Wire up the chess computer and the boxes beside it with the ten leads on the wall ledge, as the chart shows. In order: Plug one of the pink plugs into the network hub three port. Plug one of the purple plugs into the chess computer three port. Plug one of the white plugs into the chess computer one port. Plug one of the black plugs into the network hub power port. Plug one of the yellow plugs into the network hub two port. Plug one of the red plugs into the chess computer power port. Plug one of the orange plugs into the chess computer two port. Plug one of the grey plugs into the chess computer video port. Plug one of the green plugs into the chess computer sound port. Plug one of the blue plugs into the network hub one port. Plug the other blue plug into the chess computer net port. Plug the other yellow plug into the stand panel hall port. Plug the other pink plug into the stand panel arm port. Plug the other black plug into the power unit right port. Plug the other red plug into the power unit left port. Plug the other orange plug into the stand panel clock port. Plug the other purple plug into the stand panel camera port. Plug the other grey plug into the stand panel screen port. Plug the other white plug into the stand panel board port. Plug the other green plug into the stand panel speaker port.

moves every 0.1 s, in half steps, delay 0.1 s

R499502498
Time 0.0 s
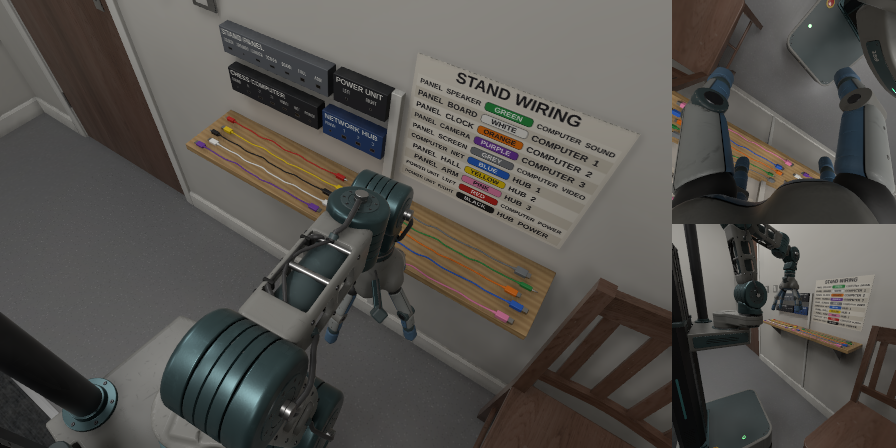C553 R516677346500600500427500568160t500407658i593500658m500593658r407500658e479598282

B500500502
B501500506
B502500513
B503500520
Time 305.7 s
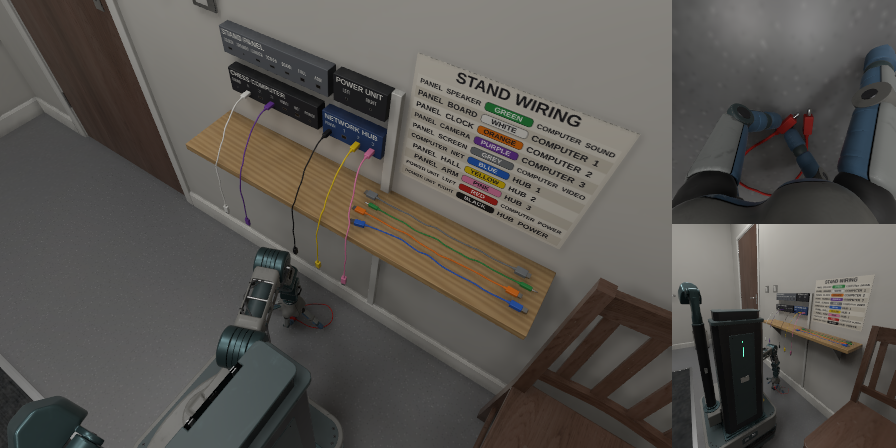C553 R460921453499600499538501593008t500483655i618500643m500511653r381500643e455787432

R501498502i493500505m500475482r507500505
Rt500517490i493500505r507500505
Ri493500505r507500505
Ri493500504r507500505
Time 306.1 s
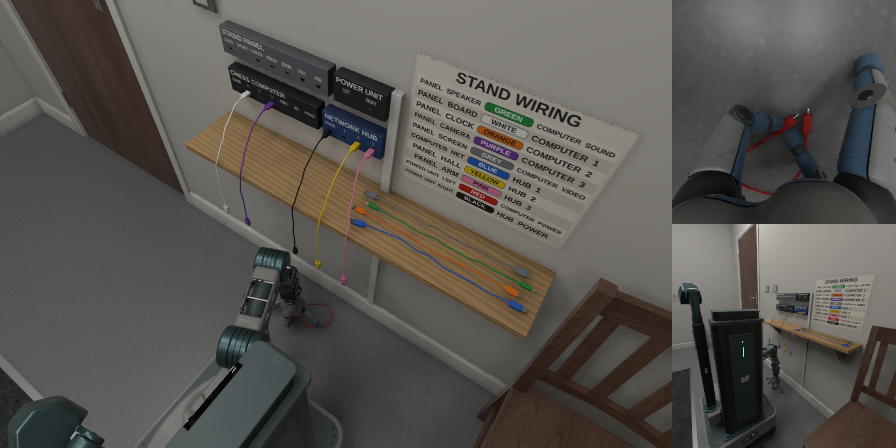C553 R460920453500600500538500593006t500486654i610500649m500510653r389500649e455786432

Ri493500504
Ri493500504r502500501
Ri493500504r499500499
hold
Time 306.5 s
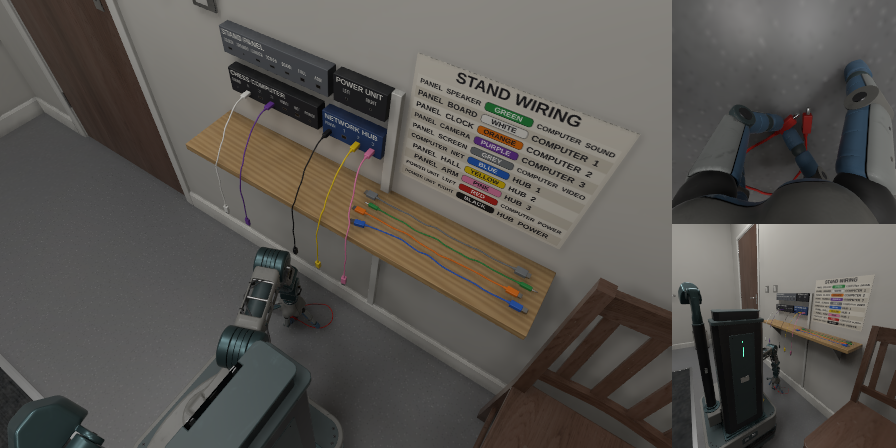C553 R460920453500600500538500593006t500486654i602500654m500510653r395500653e455786432

Ri497500501r502500501
hold
R500498500r504500502
R500494500
R500488500500498500500
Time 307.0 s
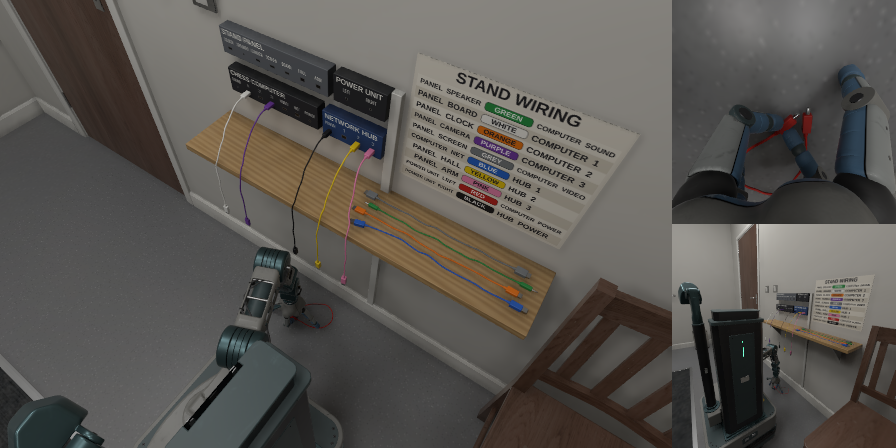C553 R460920453500600500538500593006t500486654i597500656m500510653r397500654e455786432

R498480501500496500500r503500501
R497478505500490500500
R490484516500476500500r504500502
R484492524500462500500
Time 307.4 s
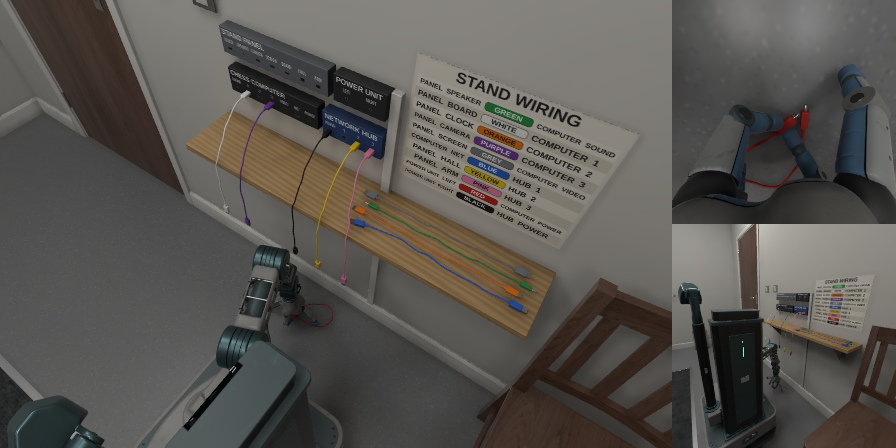C553 R460917454500600500534500594006t500486654i597500656m500510653r400500655e455783432

R481498527500458500500
R484504524500462500500
R490506516500476500500
R495506507500490500500
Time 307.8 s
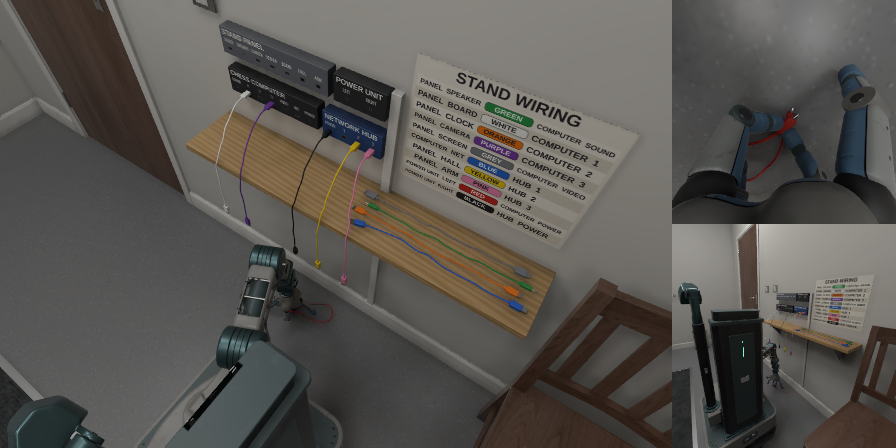C553 R456916459500600500504500600006t500486654i597500656m500510653r403500656e451784433

hold
hold
hold
R500504500
R500506500
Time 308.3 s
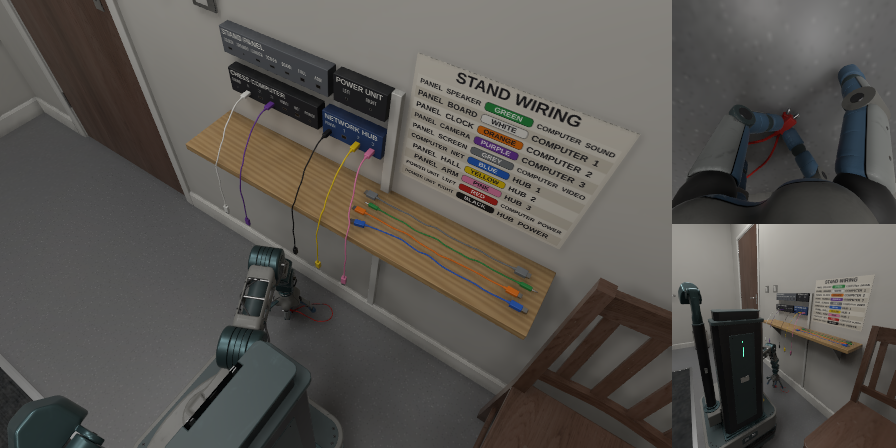C553 R456917460500600500502500600006t500486654i597500656m500510653r403500656e451785433

R500508500500498500500
R500506500
hold
hold
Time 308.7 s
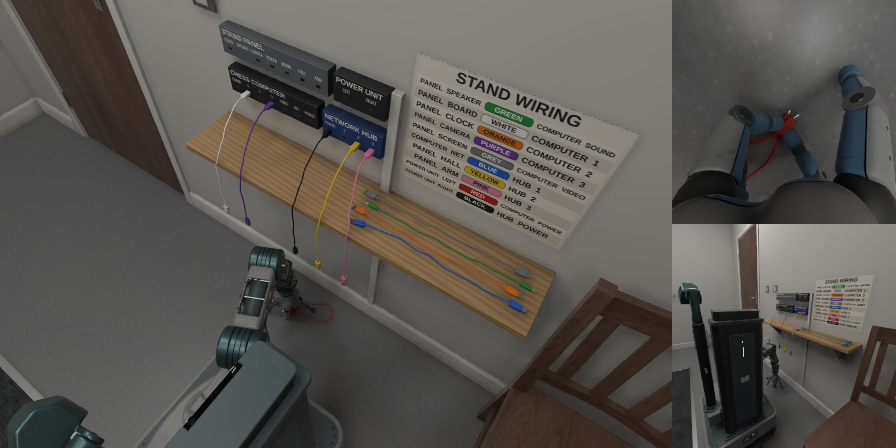C553 R456918460500600500501500600006t500486654i597500656m500510653r403500656e451786433

R500506500
R500510500
R500512500
R500514500
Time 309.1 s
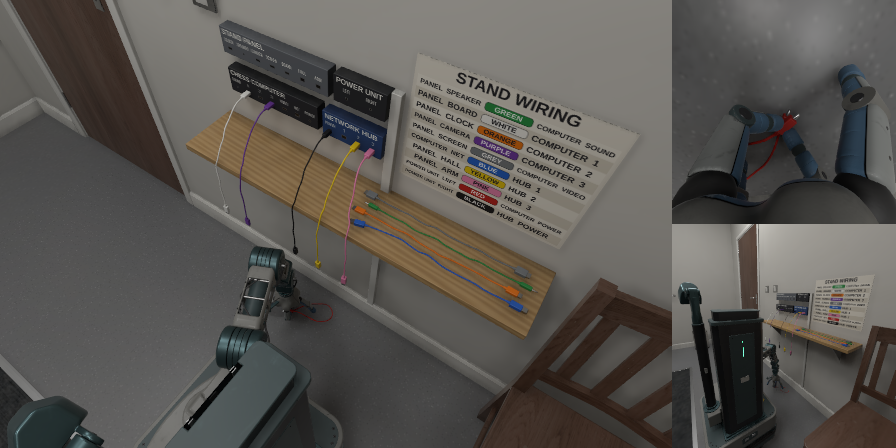C553 R456918460500600500501500600005t500486653i597500656m500510653r403500656e451787433

hold
R500514497
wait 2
Rt500509496m500487492
Rt500499500m500499500
Rt500498500m500502500
hold
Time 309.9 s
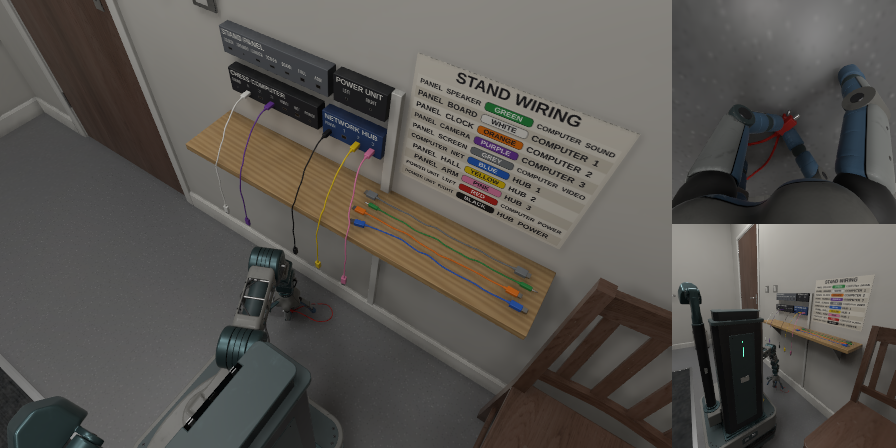C553 R456919460500600500501500600008t500485654i597500656m500511653r403500656e451787433

hold
hold
hold
Rt500500501i524500485m500498500r476500484
Rt500509496i519500489m500486492r481500488
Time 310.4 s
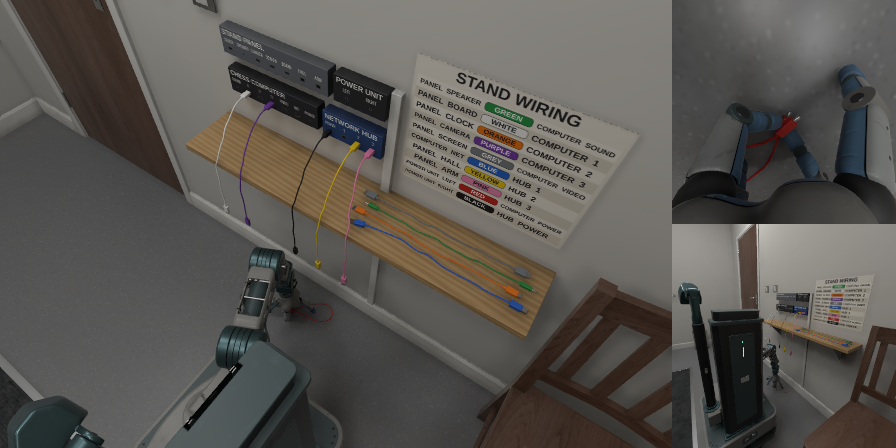C553 R456920460500600500501500600010t500484654i598500655m500512652r402500656e451788433

Rt500516491i507500496m500476484r492500495
Ri496500503r506500504
Rt500515491i493500505
Ri493500504m500478485r507500504
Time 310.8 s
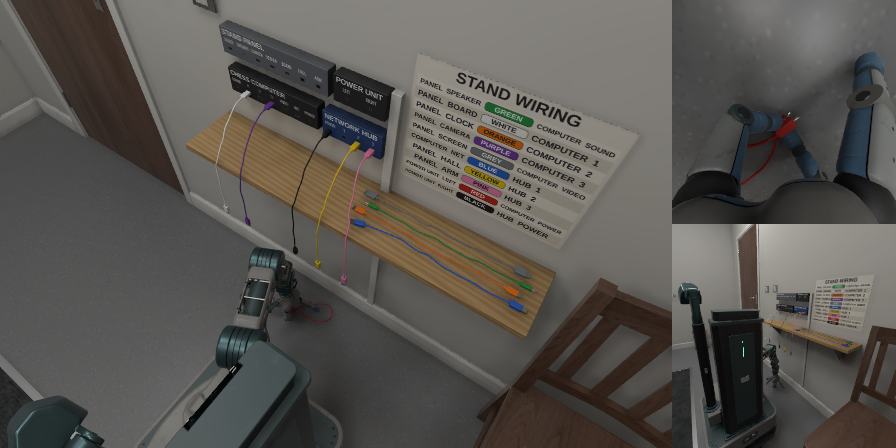C553 R456920460500600501501499600006t500485653i611500649m500510652r390500649e451788433

Ri496500502r507500504
Ri497500502r508500504
Ri495500503
R500500497r505500503
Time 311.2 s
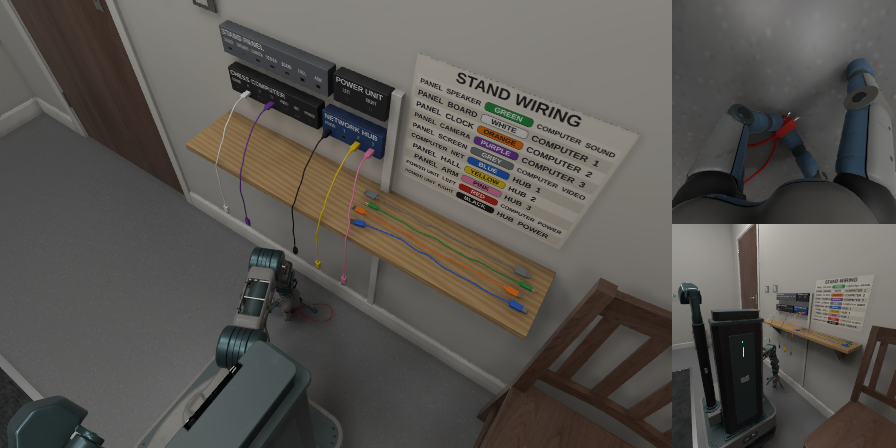C553 R456920460500600501501499600006t500485653i606500652m500510652r397500653e451788433

R500498497i498500501
R499492498
R500484500i499500500
R502476496500504500500
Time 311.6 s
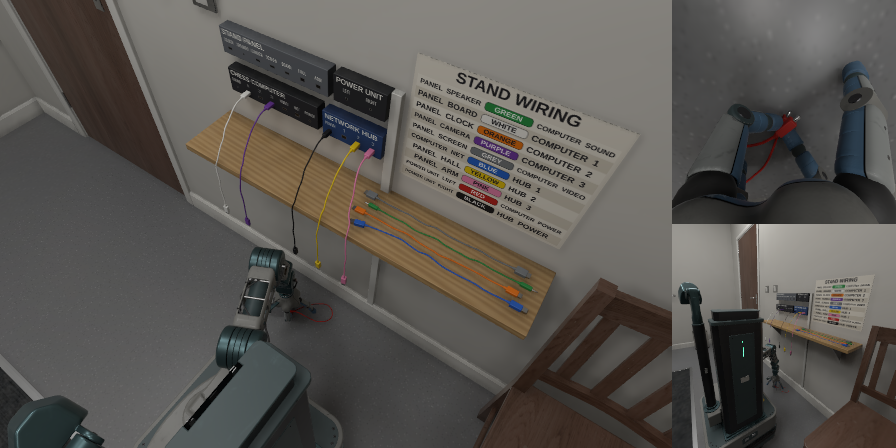C553 R456919460500600500501500600006t500485653i602500654m500510652r402500656e451786433

R503468487500508500500t500516491i498500501r501500500
R503462472500512500500i497500501
R507458458500518500500
R509456445500526500500
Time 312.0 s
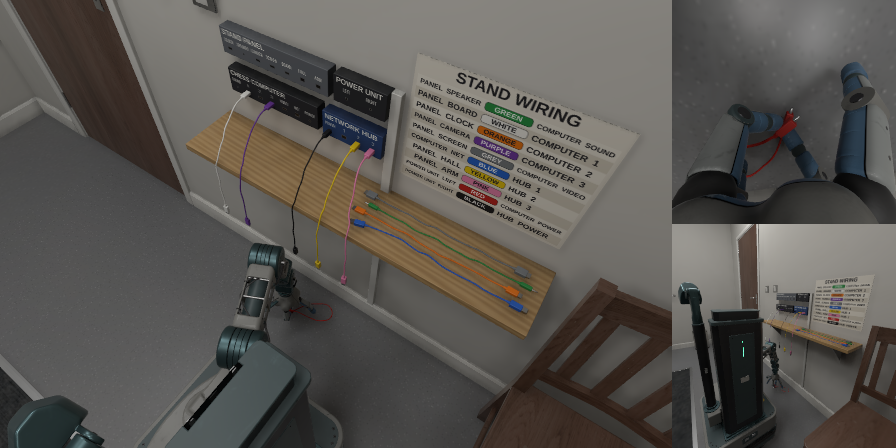C553 R456911456500600501508499600006t500485653i599500655m500510652r403500656e452777431

R510454434497530500500
R512456427497534500500
R517460423500538500500
R522464417500544500500
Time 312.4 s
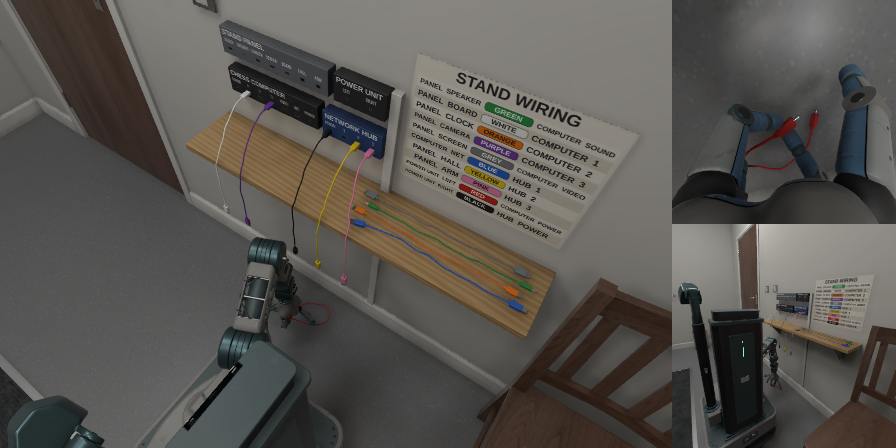C553 R458902441500600500531500595006t500485654i598500655m500510652r403500656e456765426

R525468414498546501500
R525472414498548501500
R526474413498548501500
R524476417500544500500
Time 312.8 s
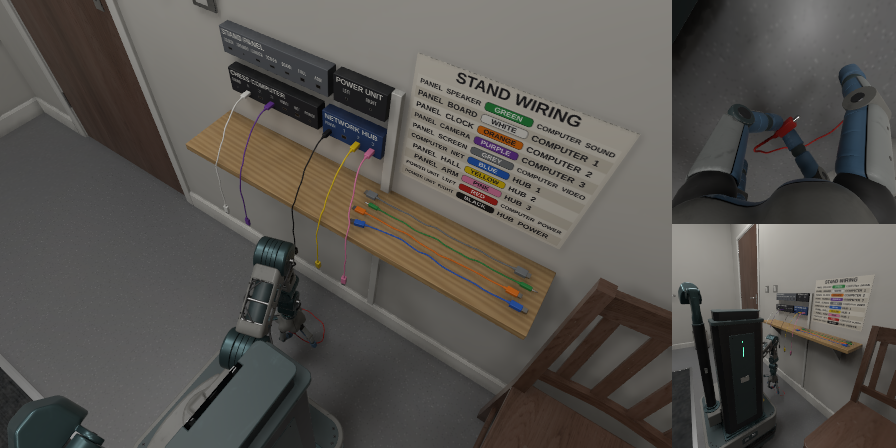C553 R463895423500600500562500578006t500485654i598500655m500510652r403500656e464757419

R522480427499540498500
R516484445497530500500
R512490464498520501500
R506494479500512500500
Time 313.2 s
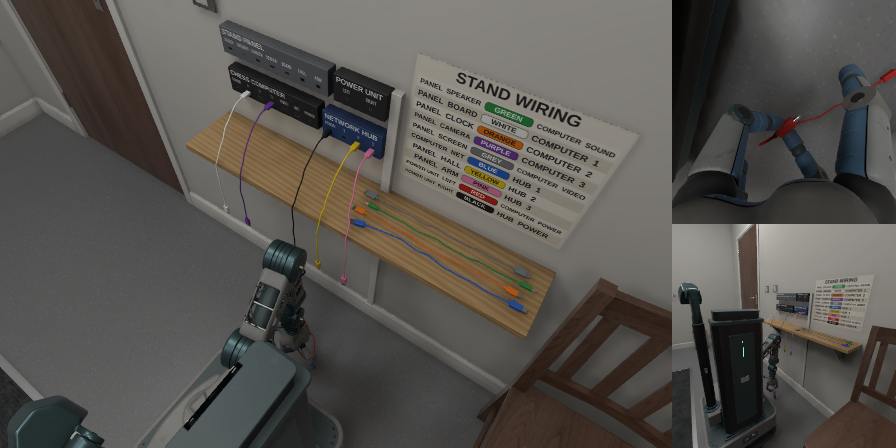C553 R467891410500600500579500561006t500485654i598500655m500510652r403500656e469754414

R502498490
hold
hold
hold
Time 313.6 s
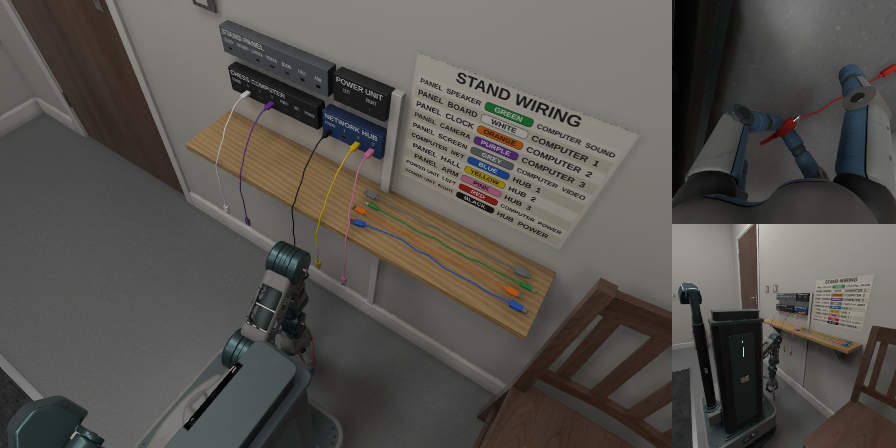C553 R468890407500600500583500557006t500485654i598500655m500510652r403500656e471753412

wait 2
R501498502
R501494502
R500486500e495486497
R500480500t500516490i499500501m500479486e495480497
R500474500e501476502
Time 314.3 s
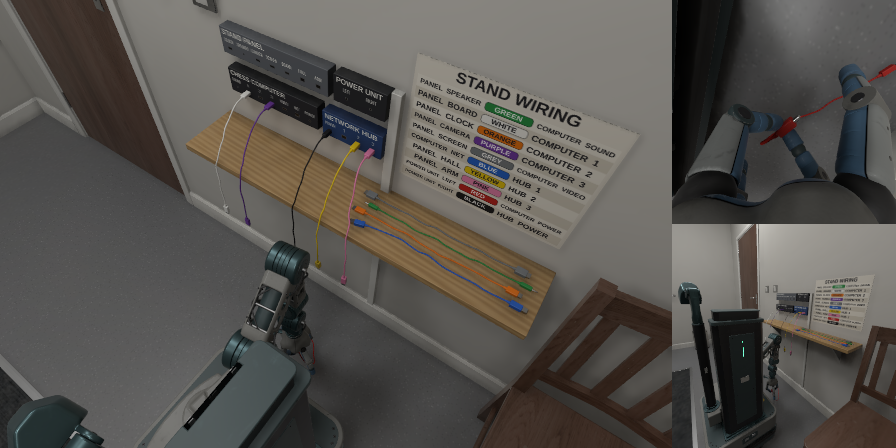C553 R468888407500600500582500557006t500485654i598500655m500510652r403500656e470750412

R499470498e501470502
R500462500e500462500
R500456500e500456500
R500450500e497450497
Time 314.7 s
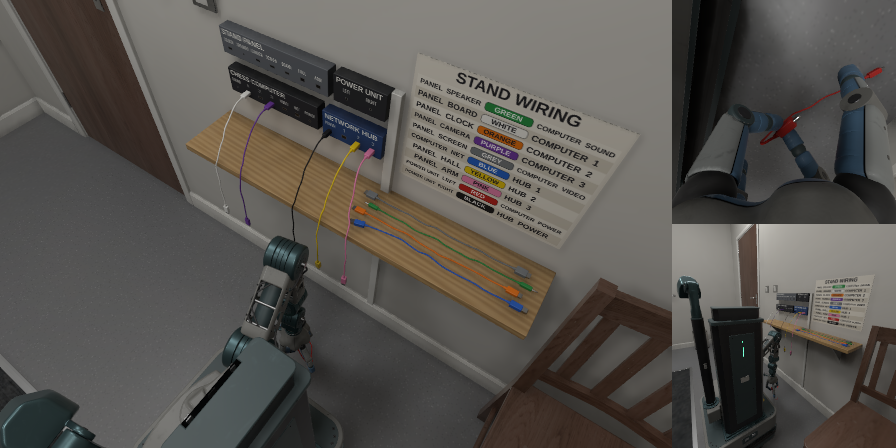C553 R468881407500600500582500557006t500485653i597500656m500510652r403500656e470742412

R500446500e498444494
R500450500e499450496
R500456500e499456498
R500456500e499456498
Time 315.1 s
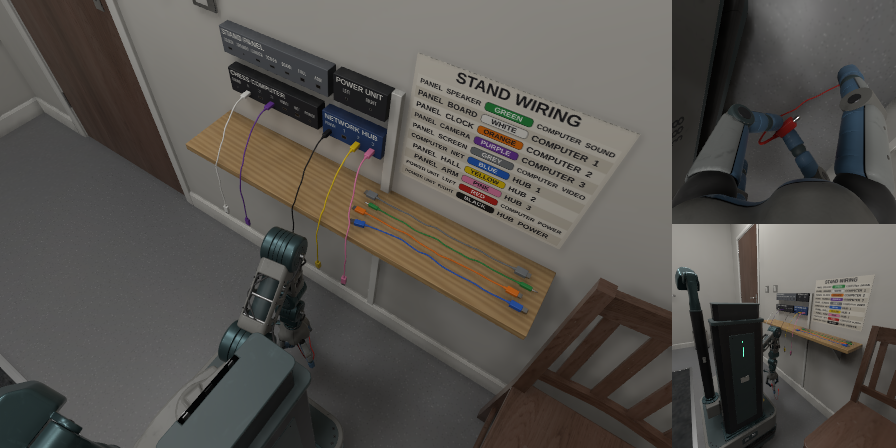C553 R468870407500600500582500557006t500485653i597500656m500510652r403500656e470732411

R500456500e500456500
R500462500e500462503
R500458500e500458500
R500456500e500458500
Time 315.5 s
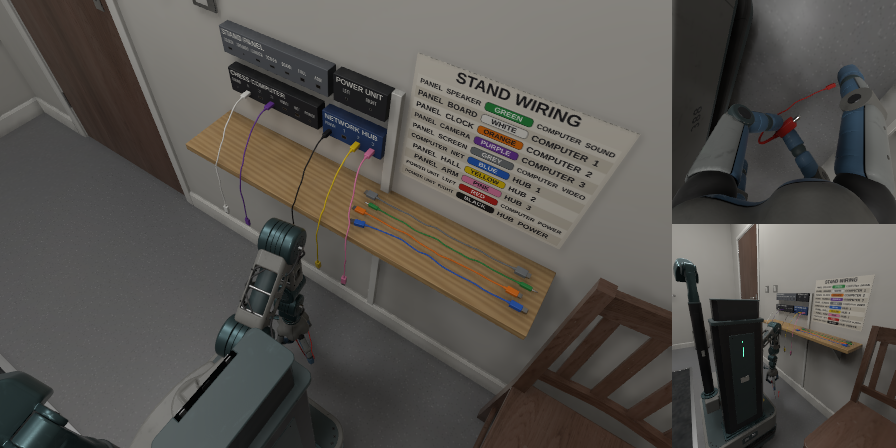C553 R468861407500600500582500557006t500485653i597500656m500510652r403500656e470722411

R500456500e500456500
R500456500e500456500
R500458500e501458502
R500460500e501460502
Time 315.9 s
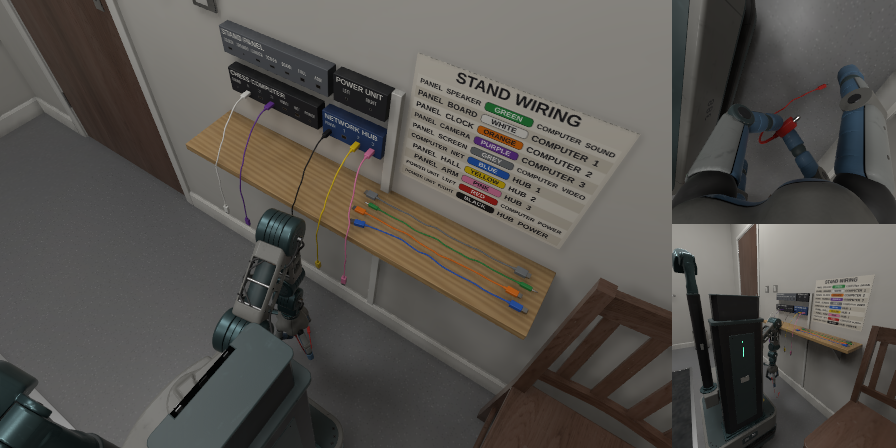C553 R468851407500600500582500557006t500485653i597500656m500510652r403500656e470713411

R499460498e498460501
R500456500e499456498
R500456500e500456500
R500456500e500456500
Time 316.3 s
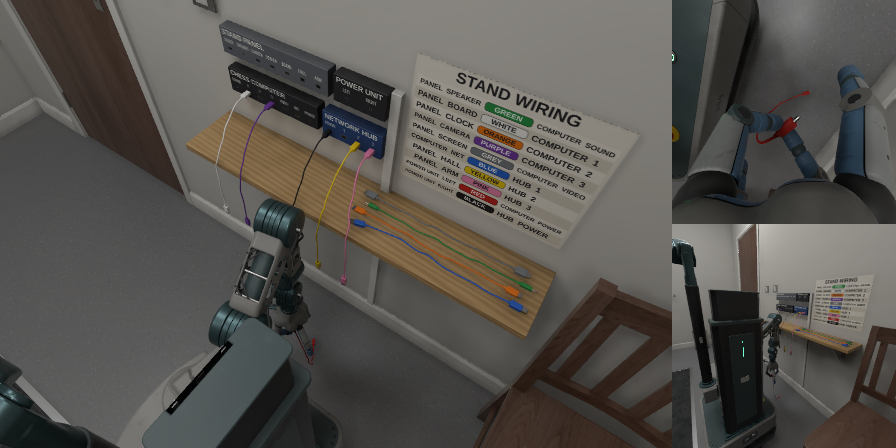C553 R468844407500600500582500557006t500485653i597500656m500510652r403500656e470706411

R500458500e501458502
R500458500e500460500
R500460500e498460501
R500456500e500458500
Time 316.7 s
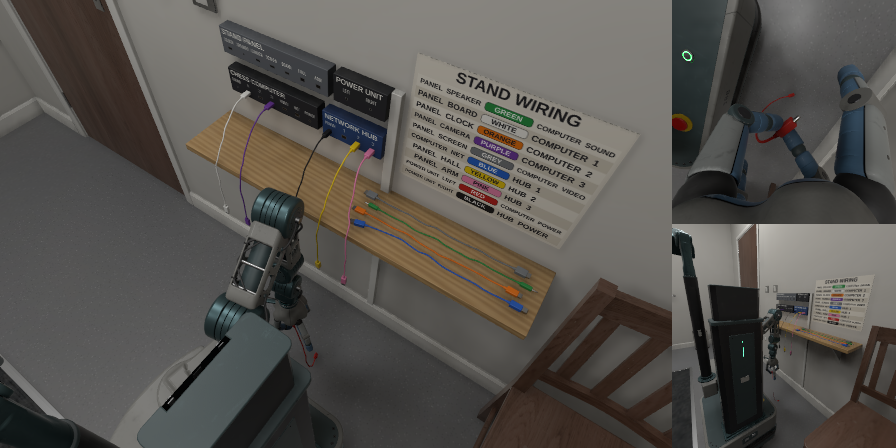C553 R468834407500600500582500557006t500485653i597500656m500510652r403500656e470697411

R500458500e500458500
R500460500e500460500
R500458500e500458500
R498460501e498460501
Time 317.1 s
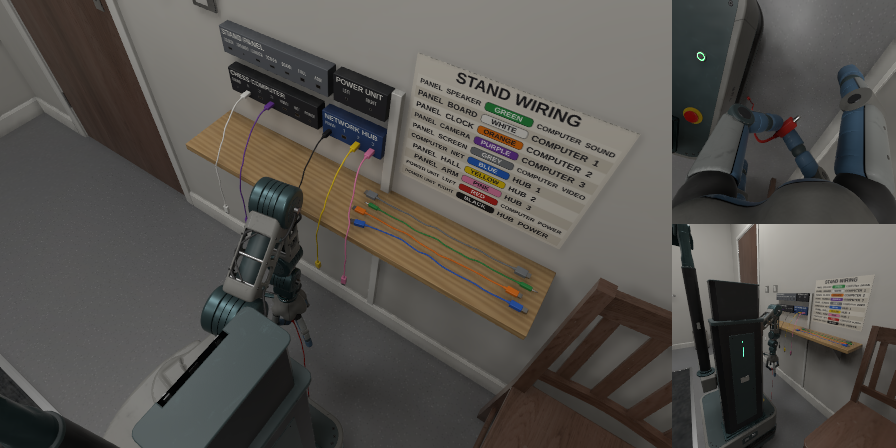C553 R468824407500600500582500557006t500485653i597500656m500510652r403500656e470686411

R500462500e500462503
R502458499e500458500
R500452500e499452498
R500452500e500452500
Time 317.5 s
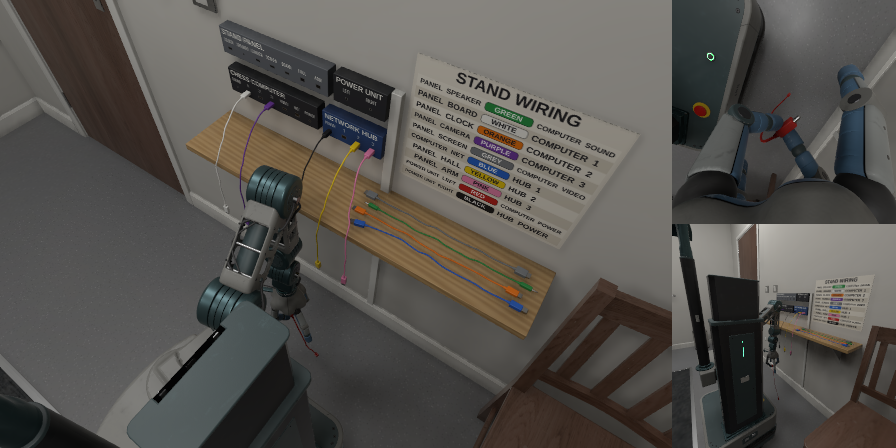C553 R468815407500600500582500557006t500485653i597500656m500510652r403500656e470677411

R500454500e501454502
R500454500e500454500
R500456500e498458501
R500456500e500456500
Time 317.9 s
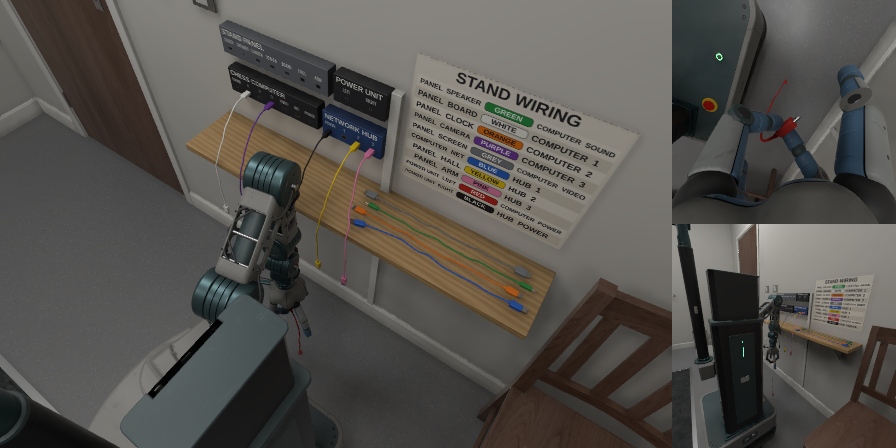C553 R468805407500600500582500557006t500485653i597500656m500510652r403500656e470667411

R500456500e500458500
R499458498e500458503
R500462500e501462504
R500466500e504468507
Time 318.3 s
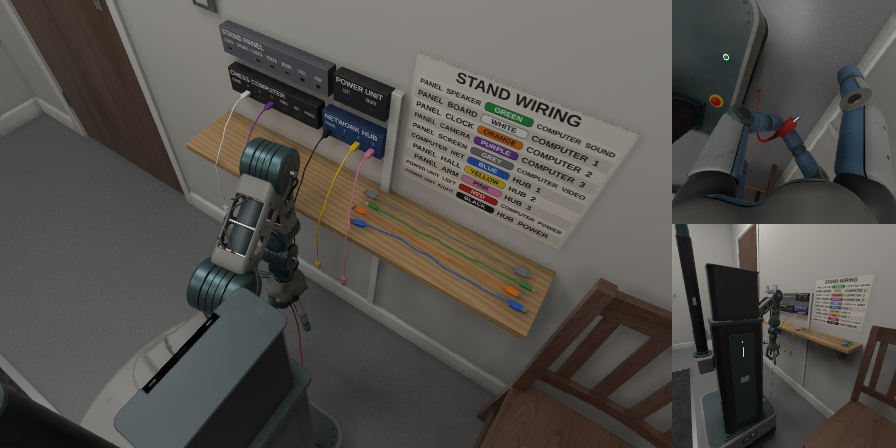C553 R468796407500600500582500557006t500485653i597500656m500510652r403500656e470658411

R500472500e502474506
R500480500e501480502
R500486500e499486498
Re497492497
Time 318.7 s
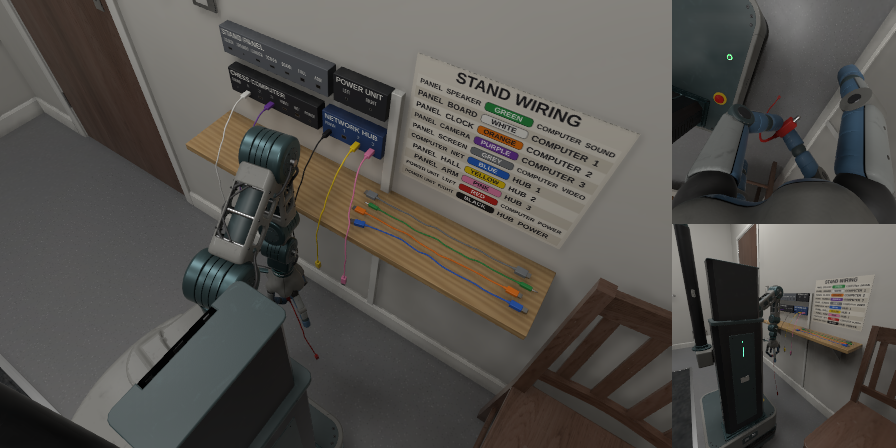C553 R468791407500600500582500557006t500485653i597500656m500510652r403500656e471654412

R500496500
hold
hold
R500498500
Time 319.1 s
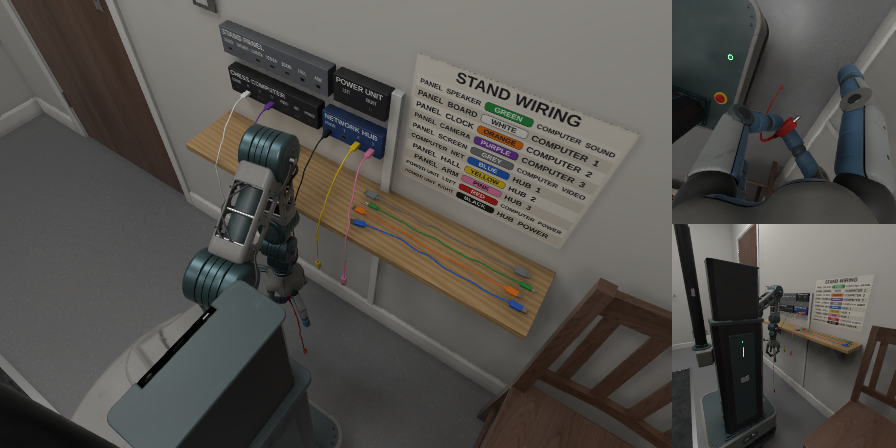C553 R468791407500600500582500557006t500485653i597500656m500510652r403500656e470653412

R500488500e501488502
R500472500e501474502
R500458500e500458500
R500450500e499450498
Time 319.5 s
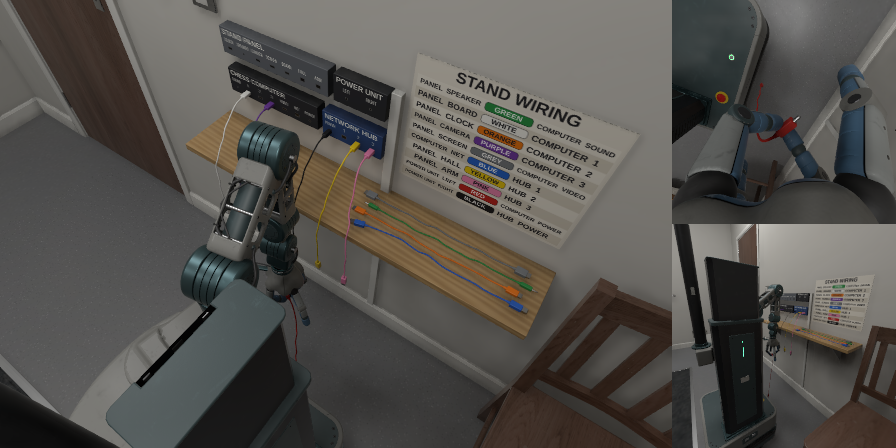C553 R468787407500600500582500557006t500485653i597500656m500510652r403500656e470648412

R500446500e497446497
R500450500e499450498
R500462500e501462504
R500478500e502478506
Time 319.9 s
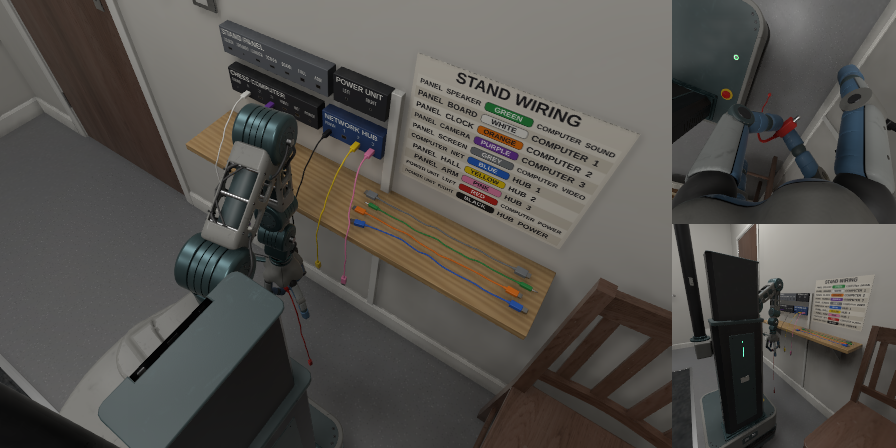C553 R468777407500600500582500557006t500485653i597500656m500510652r403500656e470639411

Rt500515491m500478485
hold
hold
hold
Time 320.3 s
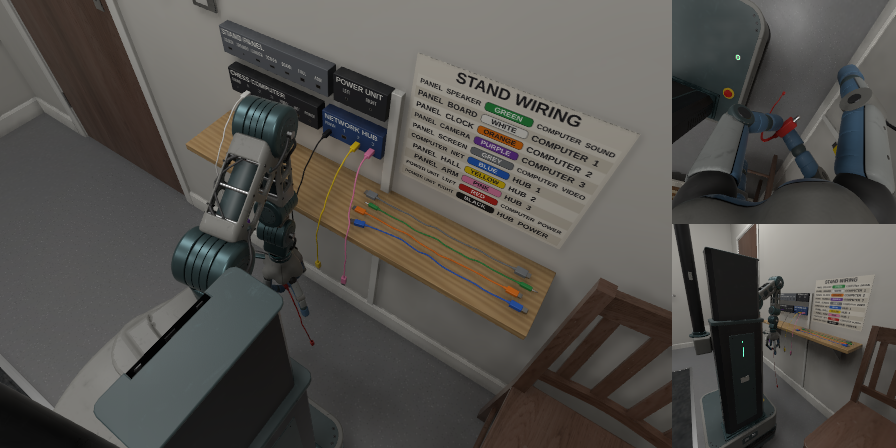C553 R468774407500600500582500557006t500485653i597500656m500510652r403500656e471637412

hold
hold
hold
hold
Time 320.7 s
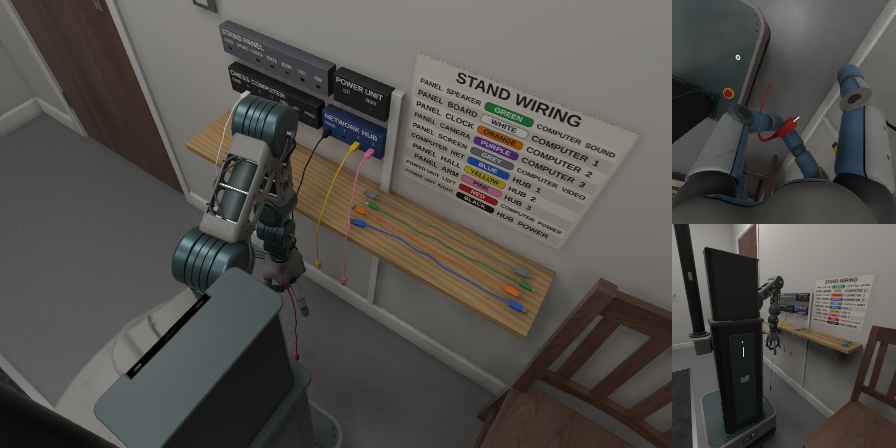C553 R468774407500600500582500557006t500485653i597500656m500510652r403500656e471637412

hold
hold
hold
hold
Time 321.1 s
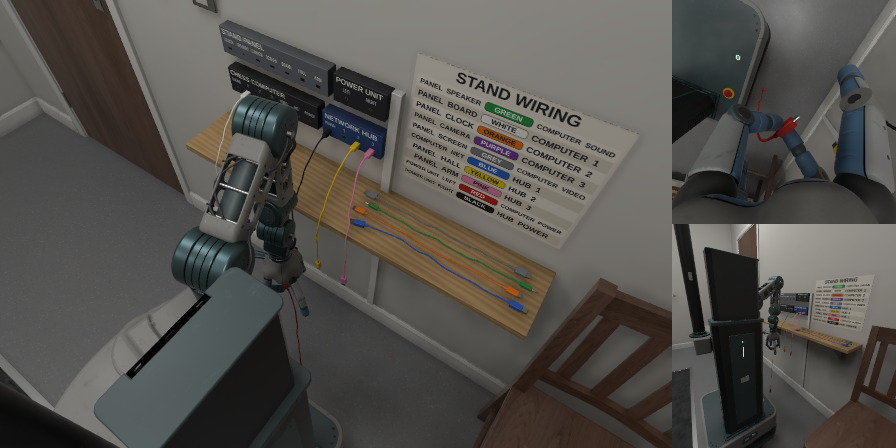C553 R468774407500600500582500557006t500485653i597500656m500510652r403500656e471637412

hold
hold
hold
hold
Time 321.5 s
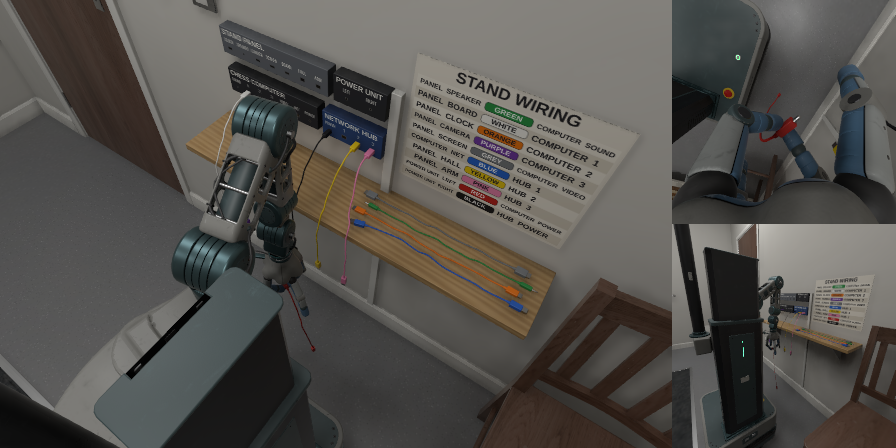C553 R468774407500600500582500557006t500485653i597500656m500510652r403500656e471637412

hold
hold
hold
hold
